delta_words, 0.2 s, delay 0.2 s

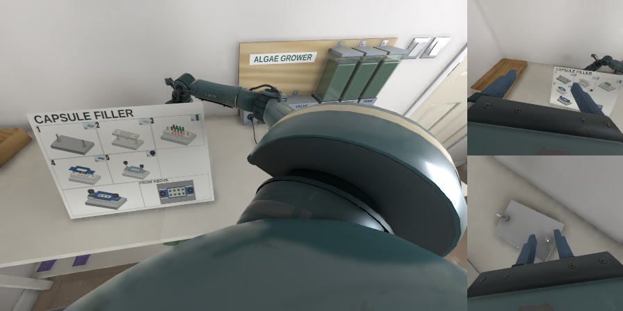R -268 390 613, -49 82 30, 52 0 85, 36. L -413 -36 4, -39 35 85, 91 26 31, 110. Base. Head -54 46. Camera 1324, 0 72 69, 100 0 0

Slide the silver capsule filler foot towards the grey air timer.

R left 2 down 31 away 3 tipaway 0 close 1 L right 0 B500500500
